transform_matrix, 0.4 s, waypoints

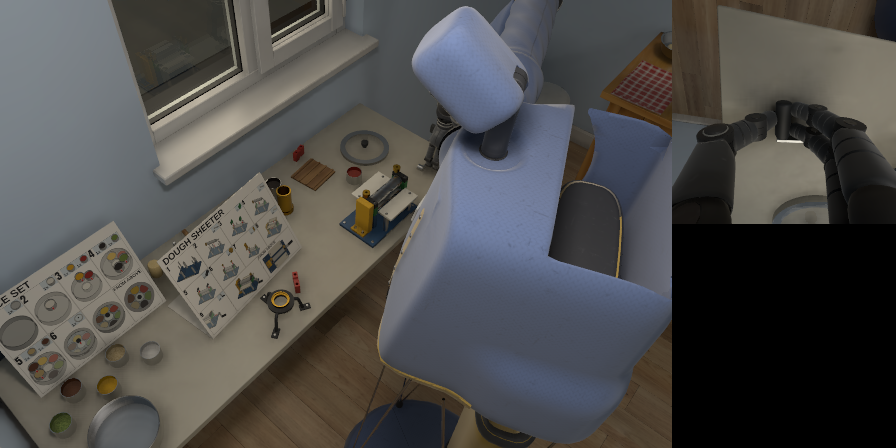R 243 -900 24, 1 0 -100, 27 96 0, 15, tips 0 -20 176, 15 17 178, -15 17 178. Base. Camera 46 692 1523, 23 -60 -77, -93 -35 0
matrix: -0.964 0.266 0.008 0.243 0.266 0.964 -0.001 -0.900 -0.008 0.001 -1.000 0.024; gripper: 0.015; thumb: 0.000 -0.020 0.176; index: 0.015 0.017 0.178; middle: -0.015 0.017 0.178
base: 0.000 0.000 0.000

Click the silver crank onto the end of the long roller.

matrix: -0.966 0.257 0.007 0.243 0.257 0.966 0.000 -0.900 -0.007 0.002 -1.000 0.041; gripper: 0.000; thumb: 0.000 0.006 0.164; index: 0.015 -0.004 0.169; middle: -0.015 -0.001 0.170
